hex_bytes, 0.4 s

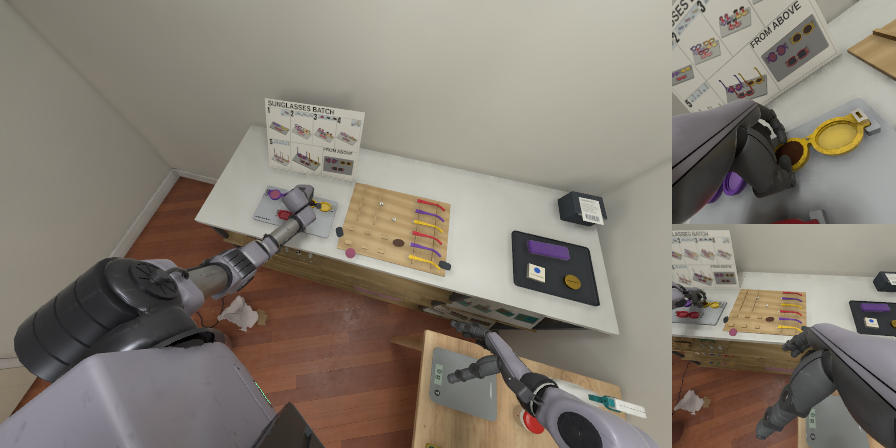R 268 582 -41, -57 82 -3, 44 34 83, 96, tips 15 -12 123, 26 105 124, 5 106 125, -16 106 122, -40 102 103. L -119 886 517, 1 100 1, -8 1 -100, 7, tips 16 -32 107, 22 -64 110, 5 -44 73, -11 -40 64, -27 -38 58. Base. Head 46 65. Camera 1727, 0 91 42, 100 0 0

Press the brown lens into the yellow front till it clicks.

80080080080080080000080080080080080080080080080080080080080080080080581B713800800800D128018527F980B7B67FF8007FF8117FF80081D7FF800811800800800800800
